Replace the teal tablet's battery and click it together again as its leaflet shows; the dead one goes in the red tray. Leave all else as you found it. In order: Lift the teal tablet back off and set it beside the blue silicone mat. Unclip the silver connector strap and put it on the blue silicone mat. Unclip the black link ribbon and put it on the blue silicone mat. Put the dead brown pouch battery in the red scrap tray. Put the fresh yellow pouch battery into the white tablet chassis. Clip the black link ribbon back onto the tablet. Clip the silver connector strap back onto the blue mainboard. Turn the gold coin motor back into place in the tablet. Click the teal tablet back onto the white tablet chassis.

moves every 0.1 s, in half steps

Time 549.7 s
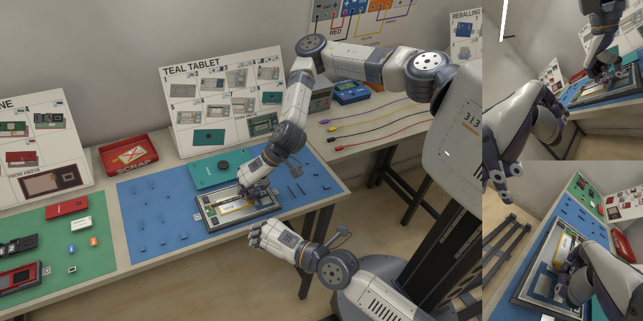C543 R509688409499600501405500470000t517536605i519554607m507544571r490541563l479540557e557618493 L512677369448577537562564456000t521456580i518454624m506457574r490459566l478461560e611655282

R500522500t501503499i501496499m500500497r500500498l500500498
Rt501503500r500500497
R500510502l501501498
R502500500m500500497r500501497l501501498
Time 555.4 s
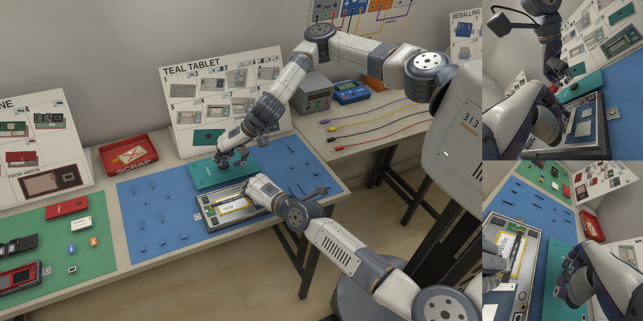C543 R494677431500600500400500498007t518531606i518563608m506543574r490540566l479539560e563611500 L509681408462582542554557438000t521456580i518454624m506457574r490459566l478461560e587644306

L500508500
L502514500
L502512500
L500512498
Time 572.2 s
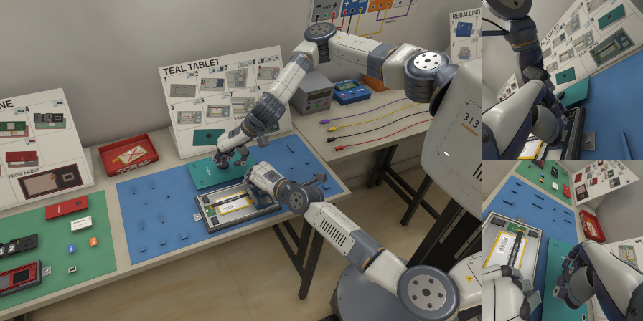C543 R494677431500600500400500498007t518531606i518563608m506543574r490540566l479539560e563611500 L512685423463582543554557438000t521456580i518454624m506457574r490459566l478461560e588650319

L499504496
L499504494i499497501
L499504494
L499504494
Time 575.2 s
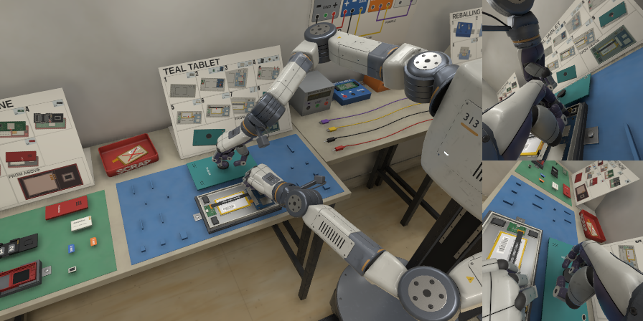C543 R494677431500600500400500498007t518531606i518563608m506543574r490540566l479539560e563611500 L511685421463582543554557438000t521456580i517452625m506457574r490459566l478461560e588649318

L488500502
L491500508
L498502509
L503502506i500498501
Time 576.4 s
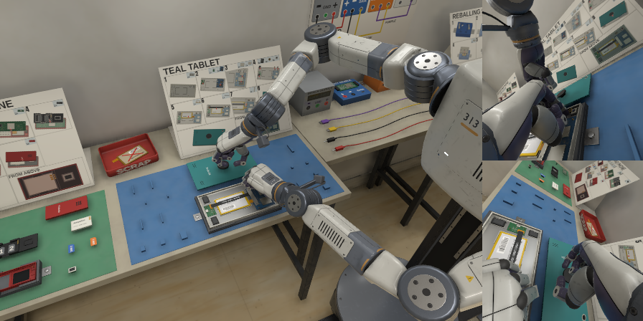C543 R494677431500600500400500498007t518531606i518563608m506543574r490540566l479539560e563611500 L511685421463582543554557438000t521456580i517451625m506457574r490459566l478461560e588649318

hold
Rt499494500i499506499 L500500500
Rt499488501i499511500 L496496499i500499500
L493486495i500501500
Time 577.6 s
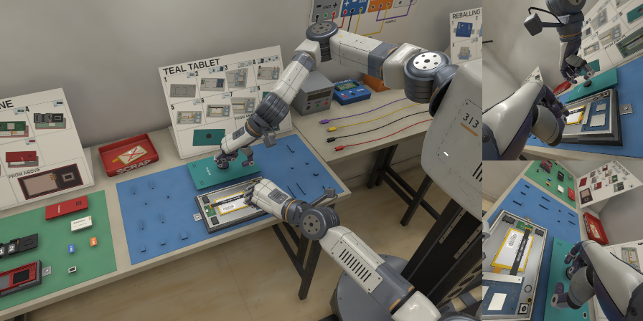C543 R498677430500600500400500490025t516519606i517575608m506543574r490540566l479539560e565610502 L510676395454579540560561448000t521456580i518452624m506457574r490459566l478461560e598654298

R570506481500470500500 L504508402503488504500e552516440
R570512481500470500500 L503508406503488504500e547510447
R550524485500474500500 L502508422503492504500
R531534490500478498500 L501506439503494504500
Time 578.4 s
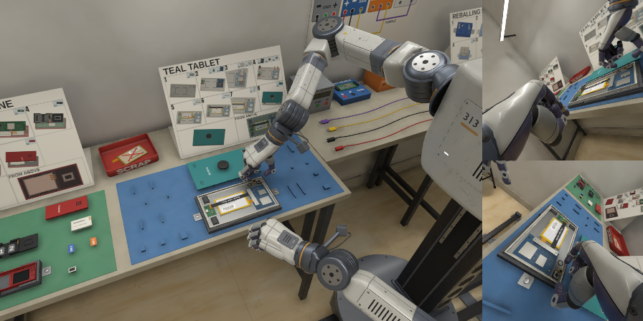C543 R514684425500600500408500462025t516519606i517575608m506543574r490540566l479539560e571609506 L511677368447577537563564456000t521456580i518452624m506457574r490459566l478461560e611656283

hold
hold
R502506500
R504512499
R504514501
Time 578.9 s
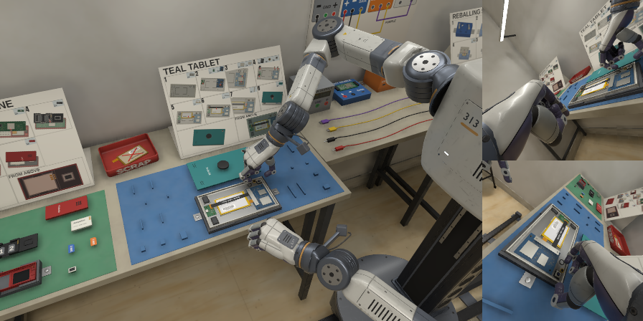C543 R514686425500600500408500462025t516519606i517575608m506543574r490540566l479539560e571609506 L511677368447577537563564456000t521456580i518452624m506457574r490459566l478461560e611656283

R502514502
R500512502
R500508502
R500504502
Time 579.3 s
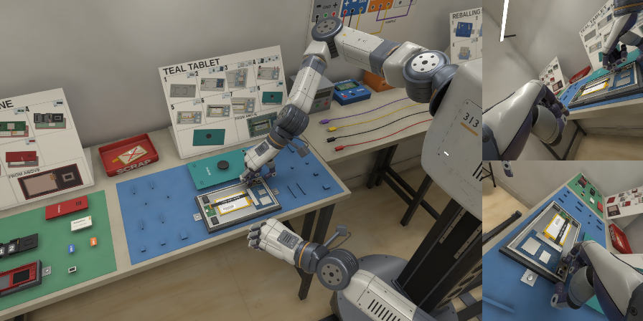C543 R515688426500600500408500462025t516519606i517575608m506543574r490540566l479539560e571610506 L511677369447577537563564456000t521456580i518452624m506457574r490459566l478461560e611656283

R503502504
R505502503
R505502503
R504502501
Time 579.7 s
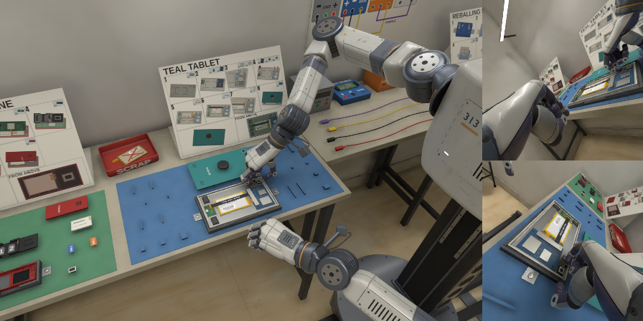C543 R515688426500600500408500462025t516519606i517575608m506543574r490540566l479539560e571609506 L511677369447577537563564456000t521456580i518452624m506457574r490459566l478461560e611656283

hold
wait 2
R500502502
R502502502i499499500
R502502500
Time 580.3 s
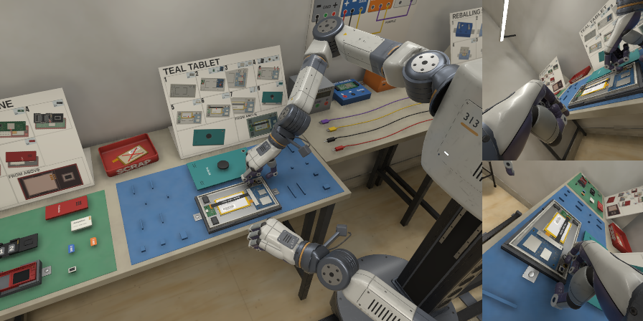C543 R516689426500600500408500462025t516519606i516575607m506543574r490540566l479539560e572609506 L511677368447577537563564456000t521456580i518452624m506457574r490459566l478461560e611656283

R504502497
R505502495i500499500
R505502493
R503502495i500498500
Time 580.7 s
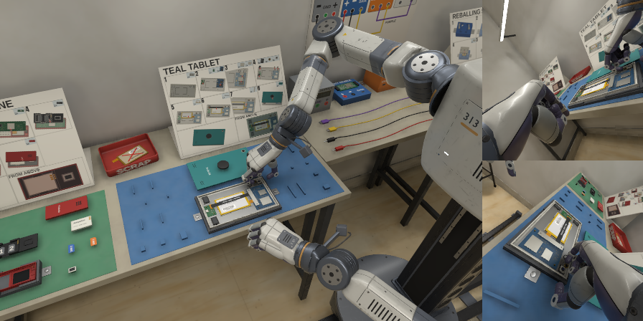C543 R516689426500600500408500462025t516519606i516576608m506543574r490540566l479539560e571610506 L511677369447577537563564456000t521456580i518452624m506457574r490459566l478461560e611656283

hold
hold
Ri500497500
hold
hold
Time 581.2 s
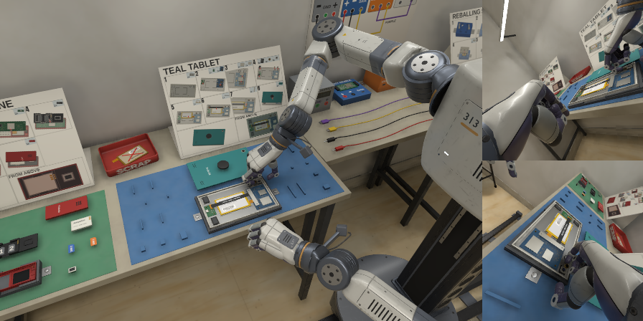C543 R517689425500600500408500462025t516519606i516576608m506543574r490540566l479539560e571610506 L511677368447577537563564456000t521456580i518452624m506457574r490459566l478461560e611656283

R498500498
R493498497i500497500
R490498502i500497500
R491498508i500499500
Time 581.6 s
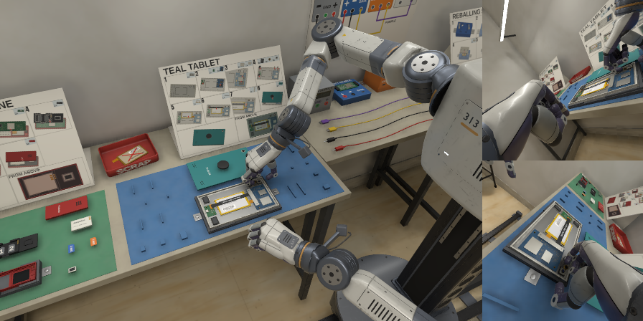C543 R516688425500600500408500462024t516519606i516573608m506543574r490540566l479539560e571610506 L511677369447577537563564456000t521456580i518452624m506457574r490459566l478461560e611656283

R498500509i500501500
R503502506i500502500
R505504503
R504502501
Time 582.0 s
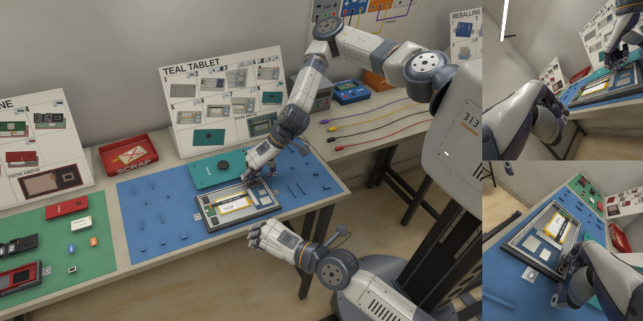C543 R515689426500600500408500462024t516519606i517574608m506543574r490540566l479539560e571609506 L511677368447577537563564456000t521456580i518452624m506457574r490459566l478461560e611656283

R506502497
R505502495
R505502493
R505502493
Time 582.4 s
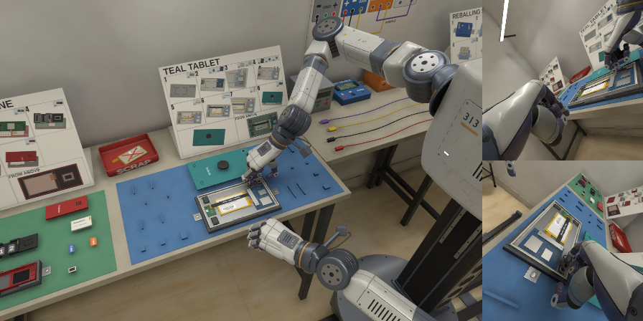C543 R516689426500600500408500462025t516519606i516575608m506543574r490540566l479539560e571610506 L511677369447577537563564456000t521456580i518452624m506457574r490459566l478461560e611656283

hold
hold
hold
R496500499
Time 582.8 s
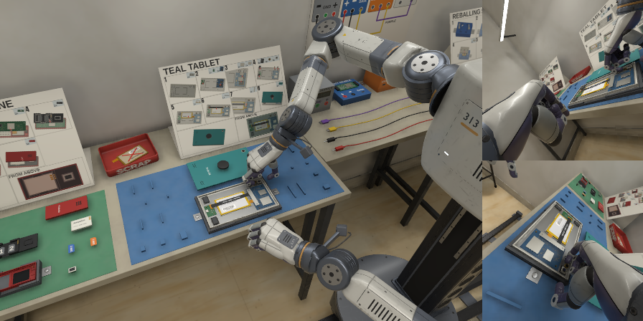C543 R517689425500600500408500462025t516519606i516575608m506543574r490540566l479539560e571610506 L511677369447577537563564456000t521456580i518452624m506457574r490459566l478461560e611656283

R491498498
R491498504i500499500
R494498509
R498500509
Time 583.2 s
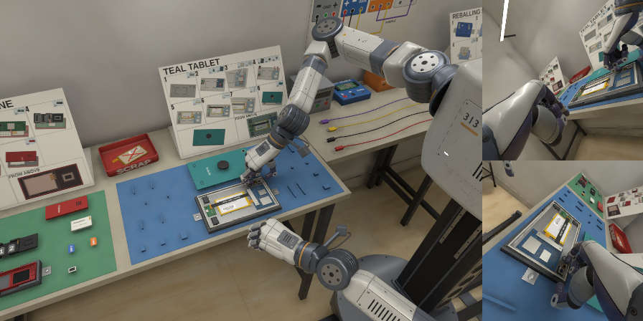C543 R515688426500600500408500462024t516519606i516574608m506543574r490540566l479539560e571610506 L511677369447577537563564456000t521456580i518452624m506457574r490459566l478461560e611656283

R503502504
R504504501
R504502501
R504502499
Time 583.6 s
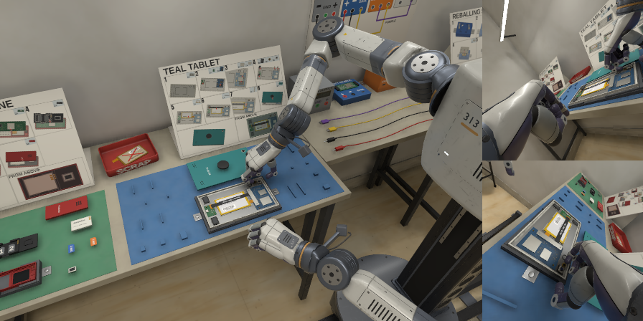C543 R516689426500600500408500462025t516519606i516575608m506543574r490540566l479539560e572609506 L511677368447577537563564456000t521456580i518452624m506457574r490459566l478461560e611656283

R503502495
R505502493
R504502491
R505502493
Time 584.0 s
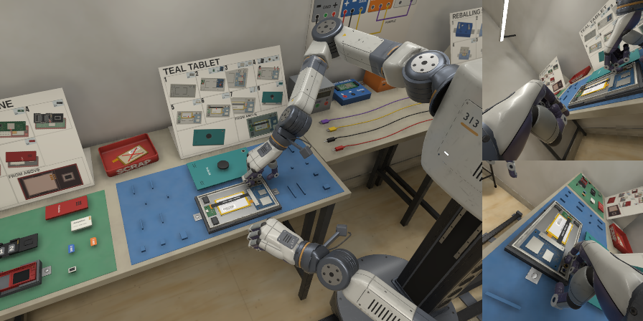C543 R517689425500600500408500462025t516519606i516575608m506543574r490540566l479539560e571610506 L511677368447577537563564456000t521456580i518452624m506457574r490459566l478461560e611656283

R505502493
Ri500499500
hold
hold
R496498501
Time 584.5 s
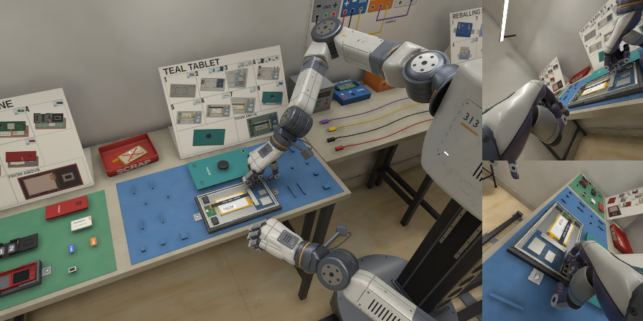C543 R517689424500600500408500462025t516519606i516575608m506543574r490540566l479539560e570610505 L511677368447577537563564456000t521456580i518452624m506457574r490459566l478461560e611656283

R492498501
R489498508
R492498512
R498500511
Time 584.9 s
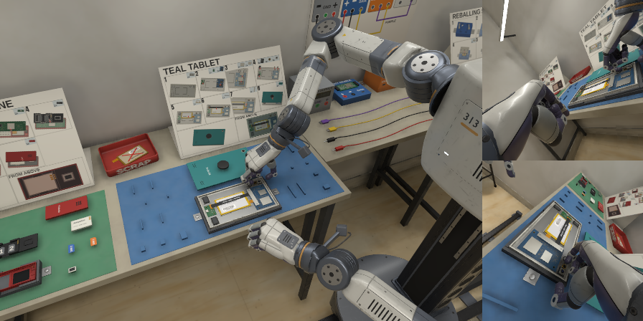C543 R515688426500600500408500462025t516519606i516574608m506543574r490540566l479539560e571610506 L511677369447577537563564456000t521456580i518452624m506457574r490459566l478461560e611656283

R501502508
R505502503
R506502501
R506502497
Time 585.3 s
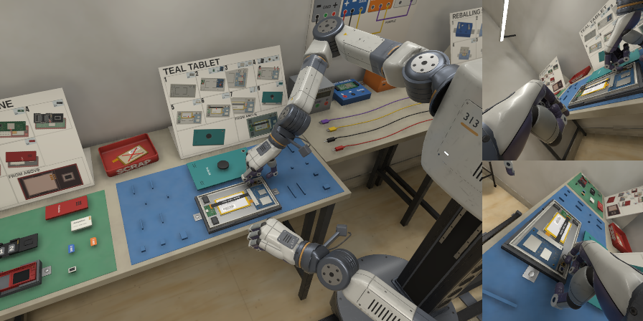C543 R516689426500600500408500462025t516519606i516575608m506543574r490540566l479539560e572609506 L511677368447577537563564456000t521456580i518452624m506457574r490459566l478461560e611656283

R503502495
R504502491
R504502489
R504502489
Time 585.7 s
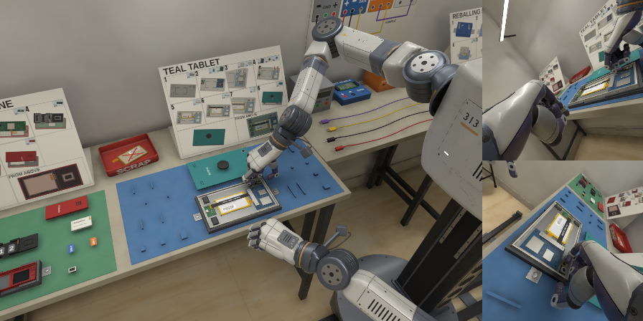C543 R517689425500600500408500462025t516519606i516575608m506543574r490540566l479539560e571610506 L511677369447577537563564456000t521456580i518452624m506457574r490459566l478461560e611656283

R505502493
hold
R504500497
Ri500498500
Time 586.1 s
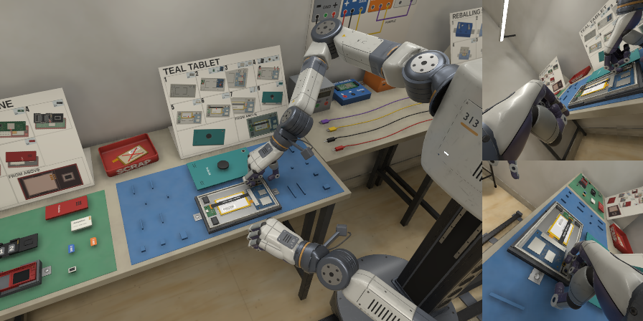C543 R517689424500600500408500462025t516519606i516576608m506543574r490540566l479539560e570610505 L511677369447577537563564456000t521456580i518452624m506457574r490459566l478461560e611656283

hold
hold
R498498500
R496494501
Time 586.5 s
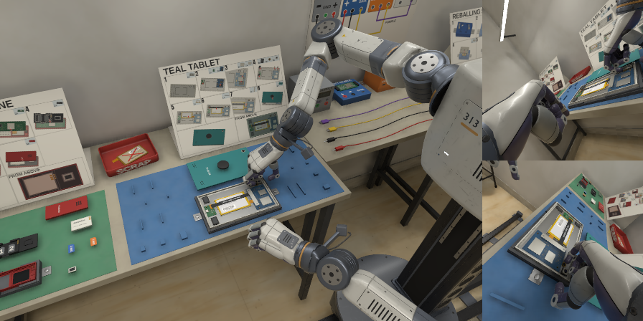C543 R517688424500600500408500462025t516519606i516575608m506543574r490540566l479539560e570610505 L511677369447577537563564456000t521456580i518452624m506457574r490459566l478461560e611656283

R492486499i500498500
R490478500i500498500
R494484499i500501500
Ri500501500
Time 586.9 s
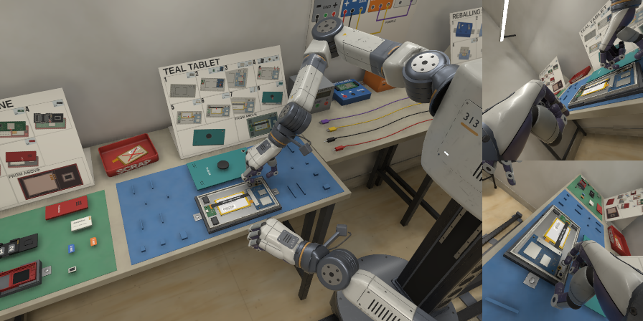C543 R516685424500600500408500462024t516519606i516573608m506543574r490540566l479539560e571610506 L511677369447577537563564456000t521456580i518452624m506457574r490459566l478461560e611656283

hold
hold
R498500500500508500500t501505500i501494500
R496498499500518500500t501511500i501488500e486500492
R493498495500530500500i501488500
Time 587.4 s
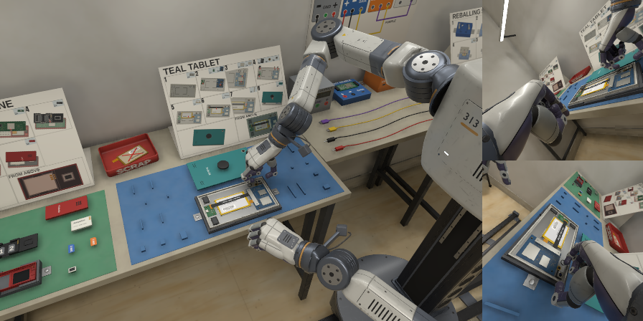C543 R515685424500600500405500468018t517523607i517569608m506543574r490540566l479539560e569610505 L511677369447577537563564456000t521456580i518452624m506457574r490459566l478461560e611656283

R489496494500540500500t501509500i501495500
R489500494500548500500i500499500
R489502494500550500500t500495499i501498499m500500499r500500499l500501499
R493504495500544500500t500497500i500498500m500501500r500501500l500501500
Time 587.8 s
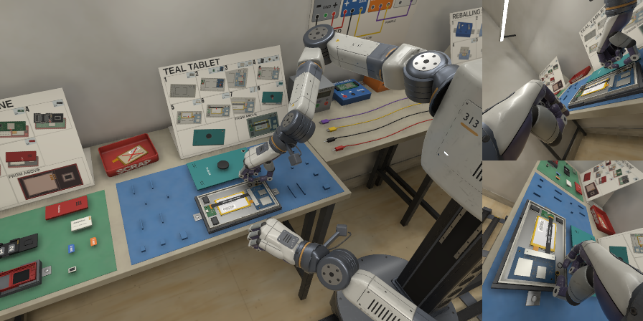C543 R513685423500600500400500501007t518531607i518563608m506543574r490540566l479539559e563614500 L511677369447577537563564456000t521456580i518452624m506457574r490459566l478461560e611656283

R495506497502534500500t500501500i500498500
R498506498502526500500t500503500m500500501
R500506500500518500500t500504500
Rt500501499i500497499m500500499r500500499
